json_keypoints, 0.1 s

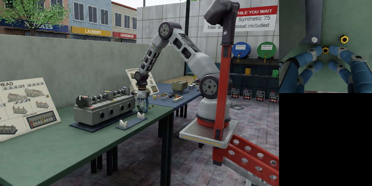R 809 -149 17, -7 -1 -100, 13 -99 0, 10, tips 18 -13 147, 18 14 147, -18 14 146, -18 -14 146. Base. Camera 56 1088 441, 53 -83 -20, -84 -54 2
{"arm": {"points": [818.0, -147.3, 136.4, 807.3, -133.6, 16.7, 811.3, -163.8, 16.8], "thumb": [18.4, -12.6, 147.0], "index": [18.4, 13.8, 146.9], "middle": [-18.4, 13.6, 146.4], "ring": [-18.4, -13.5, 146.4]}, "base": [0.0, 0.0, 0.000]}

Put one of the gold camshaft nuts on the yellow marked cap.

{"arm": {"points": [817.9, -147.2, 135.9, 807.8, -138.7, 16.2, 810.4, -158.6, 16.3], "thumb": [18.4, -8.8, 145.5], "index": [18.4, 7.8, 144.9], "middle": [-18.4, 9.1, 144.9], "ring": [-18.4, -9.0, 144.9]}, "base": [0.0, 0.1, 0.000]}
